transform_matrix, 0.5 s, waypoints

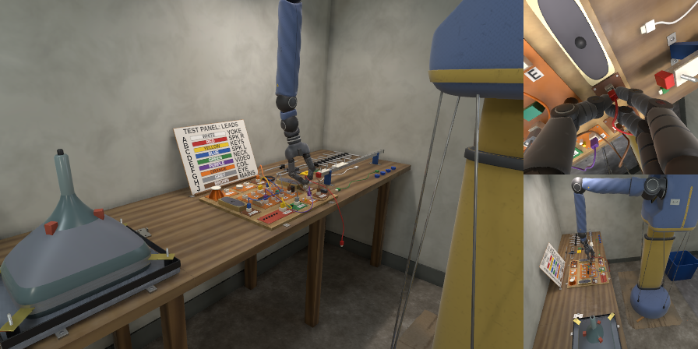R -60 -778 780, -18 22 -96, -89 38 26, 0, tips 0 -8 175, 15 16 179, -15 1 174. Base. Camera 956 209 1232, -59 -75 -29, -79 61 0
matrix: -0.422 -0.888 -0.184 -0.060 -0.898 0.382 0.216 -0.778 -0.121 0.257 -0.959 0.780; gripper: 0.000; thumb: 0.000 -0.008 0.175; index: 0.015 0.016 0.179; middle: -0.015 0.001 0.174
base: 0.000 0.000 0.000

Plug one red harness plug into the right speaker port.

matrix: -0.422 -0.888 -0.183 -0.060 -0.899 0.382 0.216 -0.778 -0.122 0.256 -0.959 0.769; thumb: 0.000 0.014 0.162; index: 0.015 -0.012 0.168; middle: -0.015 -0.010 0.169
